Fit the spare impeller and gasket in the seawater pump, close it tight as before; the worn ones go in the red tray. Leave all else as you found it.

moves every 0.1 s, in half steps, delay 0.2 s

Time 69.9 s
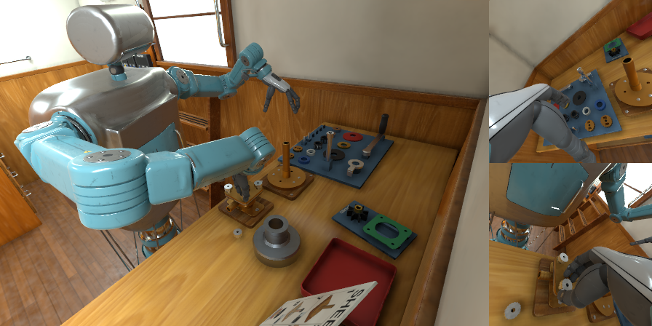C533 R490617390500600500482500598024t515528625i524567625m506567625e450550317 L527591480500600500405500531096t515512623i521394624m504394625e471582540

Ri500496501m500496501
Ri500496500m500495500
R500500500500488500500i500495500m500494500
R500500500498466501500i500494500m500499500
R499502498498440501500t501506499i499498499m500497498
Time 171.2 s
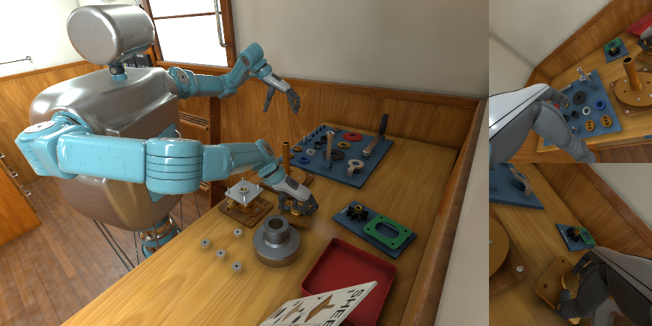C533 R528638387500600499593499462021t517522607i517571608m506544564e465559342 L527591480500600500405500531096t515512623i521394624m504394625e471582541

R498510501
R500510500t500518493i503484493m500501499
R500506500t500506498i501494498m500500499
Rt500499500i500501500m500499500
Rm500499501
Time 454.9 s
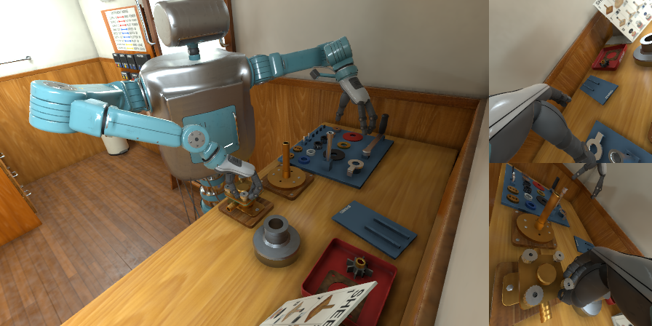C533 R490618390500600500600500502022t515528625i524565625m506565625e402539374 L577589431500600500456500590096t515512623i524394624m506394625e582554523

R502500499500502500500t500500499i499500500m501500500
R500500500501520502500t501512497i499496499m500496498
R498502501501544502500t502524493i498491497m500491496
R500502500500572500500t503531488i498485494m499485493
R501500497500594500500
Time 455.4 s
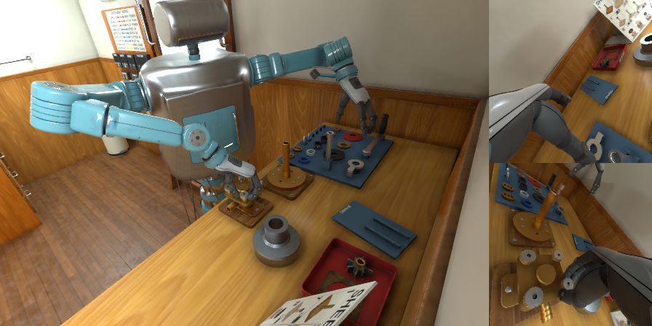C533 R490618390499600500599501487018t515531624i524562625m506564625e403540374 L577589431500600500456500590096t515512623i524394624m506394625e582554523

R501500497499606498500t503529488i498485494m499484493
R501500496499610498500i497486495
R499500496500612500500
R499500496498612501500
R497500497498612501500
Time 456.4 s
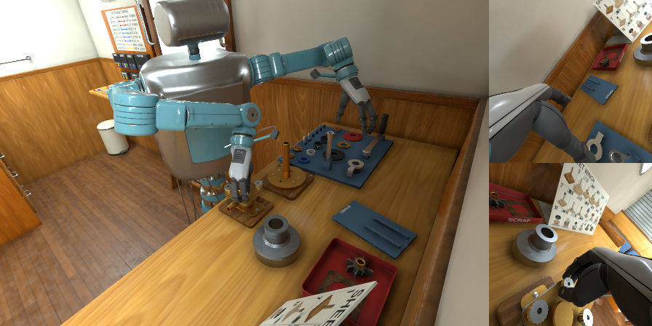C533 R491618390500600501459501409016t516531624i524561625m506563625e437548382 L577589431500600500456500590096t515512623i524394624m506394625e582554523

R494500500503610501500
R494500502501610502500e517520513
R494500502500610500500
R494500502500610500500t500530487m499486494
R497500503502610499500
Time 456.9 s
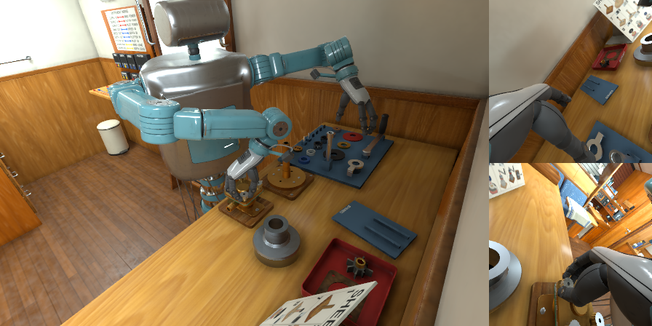C533 R490618389500600500401500488016t517531624i524561625m506562625e447556387 L577589431500600500456500590096t515512623i524394624m506394625e582554523

R497500503500610500500e472512480
R498500505500612500500
R499500504502612499500
R499500504501612497500e424502458
R499500504501610497500t500527490i499490496m500489495
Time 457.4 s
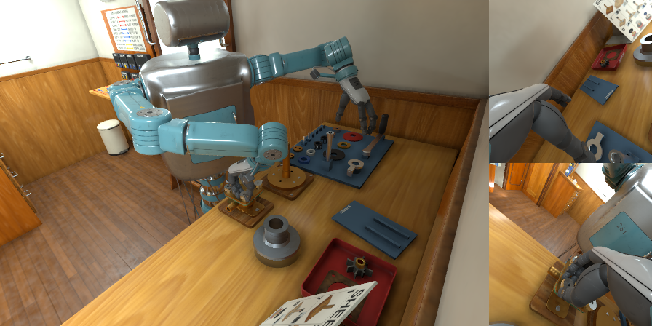C533 R490618389500600499446501584015t516530624i523560625m505562625e439561382 L577589431500600500456500590096t515512623i524394624m506394625e582554523

R501500504502590499500t500511497i499496499m500495498e419510469
R501500504502562499500t501500500i500501500m500500499
R503498501t501499500i500502500m500501500
R503496501501498497500t501499500i500502500m500502500
R500494500499454498500t501499499i500502500m500502500
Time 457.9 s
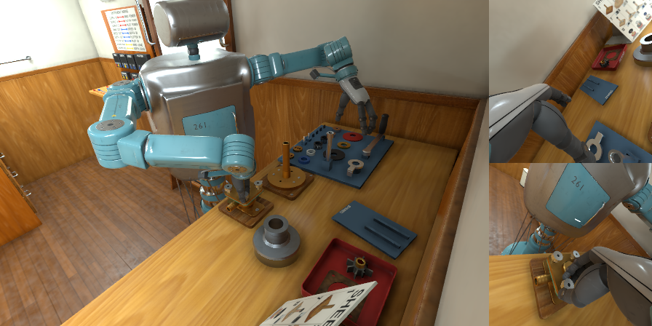C533 R490618390499600500510501599020t515528625i524561625m505563625e423562375 L577589431500600500456500590096t515512623i524394624m506394625e582554523

R499490498499414498500t501497499i500504500m500504500
R502492499500394500500t500496499i500506500m500505500
R500496500500388500500t499497500i500506500m501504500
R499498498500386500500i500504501e569478540
R499500498498386501500t499500501
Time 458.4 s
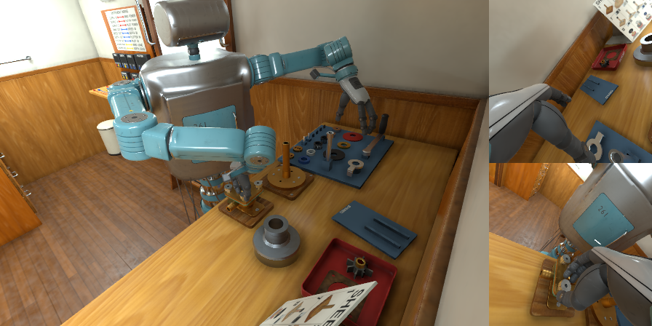C533 R490616390501600500442500581030t516523624i524568625m506568625e439560382 L577589431500600500456500590096t515512623i524394624m506394625e582554523

R499500498498388501500m500501500
R499500498500388500500
R499500498500388500500
R500500500500388500500
R500500500500388500500e478488486
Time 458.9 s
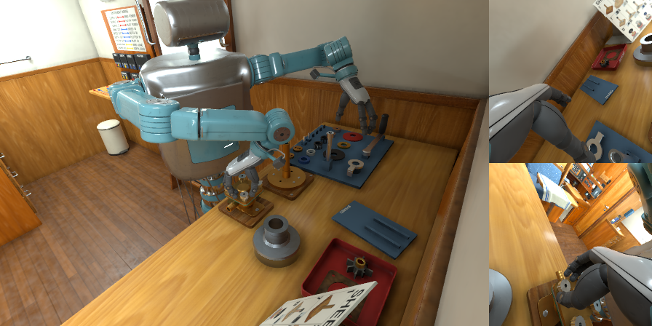C533 R490616390500600501400500490032t515523625i524570626m506570625e447554387 L577589431500600500456500590096t515512623i524394624m506394625e582554523

R502500499500390500500e469498479
R502500499500390500500
R502500499500390500500
R500500500500388500500
R500500500500388500500
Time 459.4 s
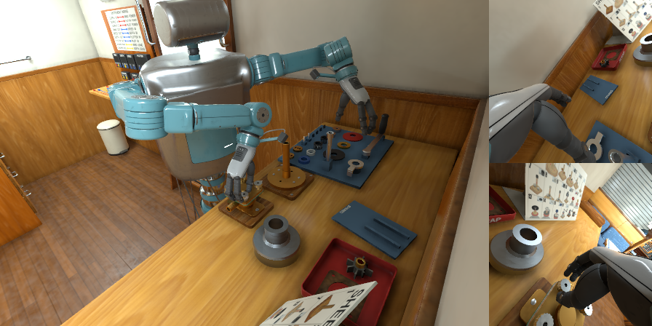C533 R490616389500600500448500414032t515523625i524570626m506570625e441551383 L577589431500600500456500590096t515512623i524394624m506394625e582554523

R500500500502390499500
R500500500502390499500
R501500502500388500500
R501500502500388500500
R498502501500390500500e410488491
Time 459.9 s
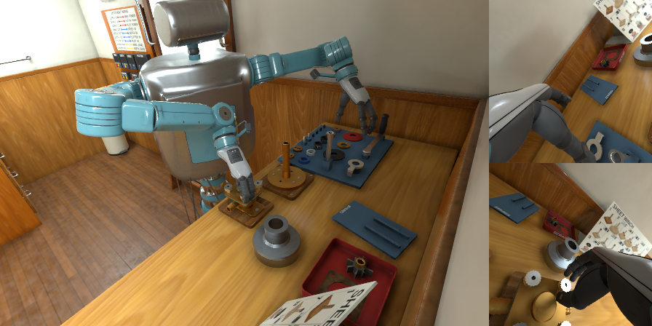C533 R490616390500600500547500412031t515523625i524570626m506570625e422544376 L577589431500600500456500590096t515512623i524394624m506394625e582554523

R498506501503394501500t500502500i500498500
R500508500503406501500t500506500i500494500m500496501
R501508497502422499500t500506500
R502504495501450497500t500506500i500494500m500495500
Rt500505500i500494500m500494500
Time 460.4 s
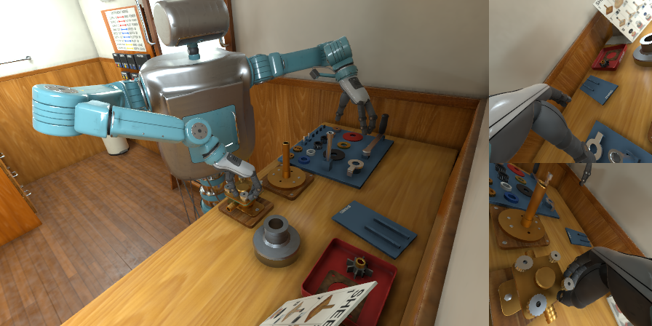C533 R490618390498600500600502493023t515528625i524565626m506567626e402539374 L577589431500600500456500590096t515512623i524394624m506394625e582554523

Rt500500499i500494500m500494500
Rt500504499i500497499m500499499
Rt501517495i498492497m500494497
R498502501500516500500t502529490i497488495m500489494
R500500500500538500500t503534485i497484493m499486493
R499500498501566502500t503532486
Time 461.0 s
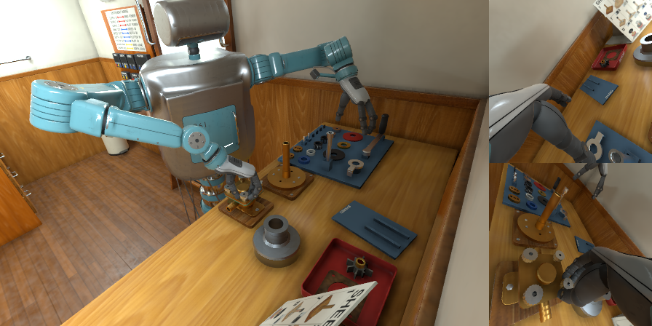C533 R490618390499600500600501502018t516529625i524561626m506563625e402539374 L577589431500600500456500590096t515512623i524394624m506394625e582554523

R501500496500590500500t503531487i497484494m499485493
R501500496497604499500t502529488
R501500496497610499500t502531487m500484493
R501500496500612500500
R498500494501612502500t502531486
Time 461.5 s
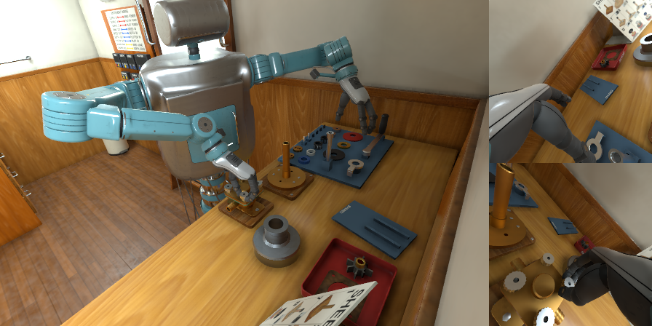C533 R490618390500600500575500434015t516532624i524561625m506563625e413546374 L577589431500600500456500590096t515512623i524394624m506394625e582554523

R496500495499612503500
R495500498499612503500e587516531
R495500498499612503500e581486540
R493500498501612502500e574470544
R494498500501612502500e555516530
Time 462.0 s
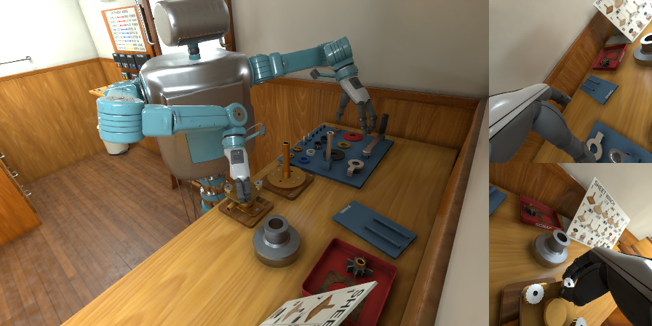C533 R491618390501600501483501402015t516531624i523560625m506563625e436549381 L577589431500600500456500590096t515512623i524394624m506394625e582554523

R494500500501612502500e535556515
R494500502501612502500
R493500505501612502500e520524514
R495500504503610501500e514514510
R495500504503610501500
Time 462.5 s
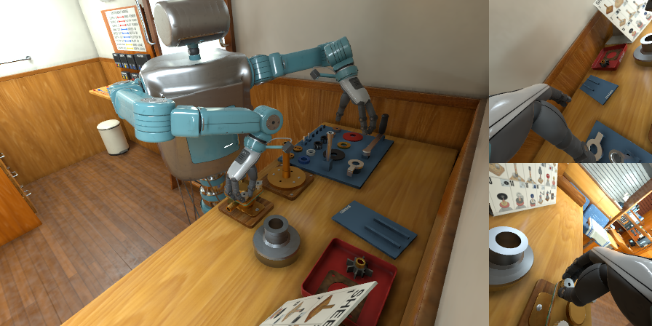C533 R491618389501600499407500464015t516531624i523559625m506562625e447556387 L577589431500600500456500590096t515512623i524394624m506394625e582554523

R496500506502604499500
R498498507502590499500t505533486i498487495m499486494
R499498509504576499500
R501498510504564499500t510533486i498490496m499484493e478500484
R501498510504544499500t513533486
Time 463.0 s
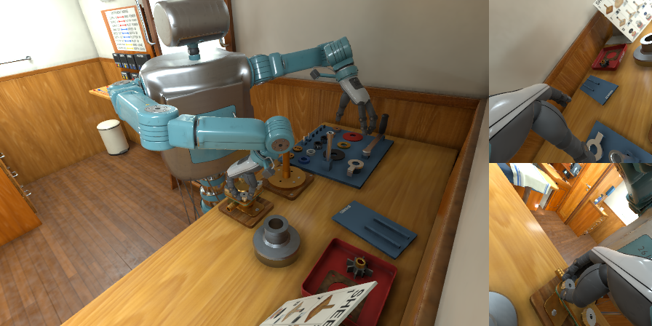C533 R490618389500600499411501545015t510530624i523557625m507563625e445560386 L577589431500600500456500590096t515512623i524394624m506394625e582554523

R503498509502520499500
Rt516533486
hold
Rt516532487
Rt508516496i499495498m498492497
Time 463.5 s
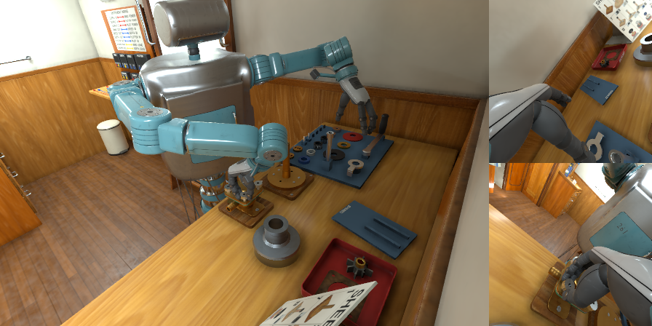C533 R490618389499600499430500571014t507531624i524557625m508563625e442560384 L577589431500600500456500590096t515512623i524394624m506394625e582554523

Rt499500500i500499500m500500501
Rt499499500i500501500m500501500
Rt500499500i500502500m501502500
Rt501499499i500502499m500503499
Rt500498500i500503500m500504500
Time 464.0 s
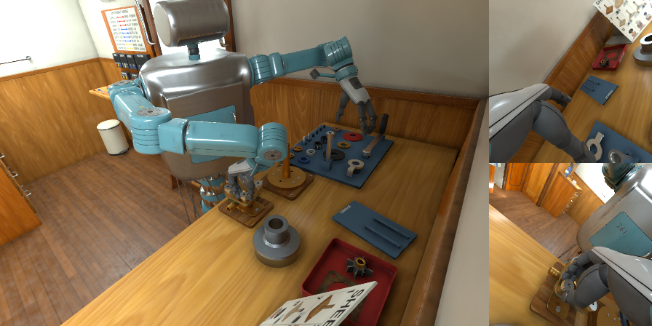C533 R490618389499600499430500571018t506528624i525558625m508564626e442560384 L577589431500600500456500590096t515512623i524394624m506394625e582554523

Rt504493500i500511500m500508500
R500500500t506494500i500513500m499505500
Rt506497500i499508500m499505500
Rt504500500
Ri499499501m499504501
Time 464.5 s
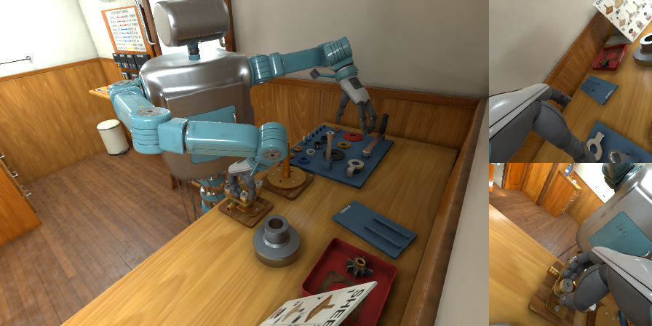C533 R490618390500600500430500572033t511522624i525571625m507569625e442560384 L577589431500600500456500590096t515512623i524394624m506394625e582554523

Rt502501500
Ri500499500m499504501
Rm499505502
Rt500499501i500499500m499504502
Rt500504500i500495500m500497501
Rm500496500
Rt500505500i500495500m500495500
Rt500504500i500495500m500495500
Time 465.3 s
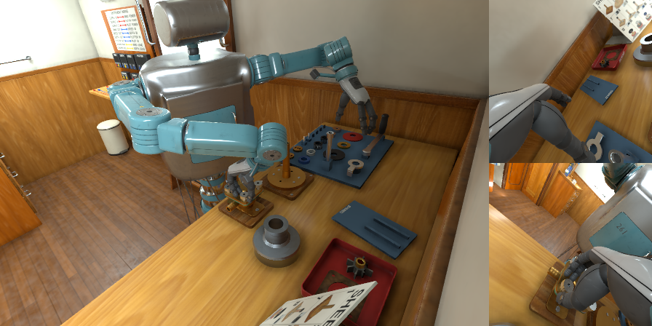C533 R490618390500600500430500572030t515524624i524568625m507569625e442560384 L577589431500600500456500590096t515512623i524394624m506394625e582554523

Rt500499500i500495500m500495500
Ri500495500m500495500
Ri500495500m500495500
Rt500501500i500499500m500499500
Rt501514497i499494498m499495497
